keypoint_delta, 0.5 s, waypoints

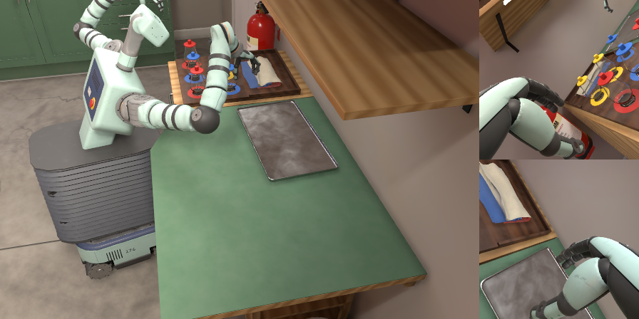R 18 744 1344, 0 100 0, 84 0 54, 66, tips 13 0 105, 18 79 105, 4 79 105. L -394 721 1888, 41 91 -9, -88 42 20, 52, tips 13 -7 105, 18 -71 106, 4 -72 106. Base. Camera 943, 0 65 76, 100 0 0

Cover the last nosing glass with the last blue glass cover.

R523497427484500496513501503t500492500i500508499m500509500 L500500500496502501504498499t500500500i500500500m500500500 B500500500
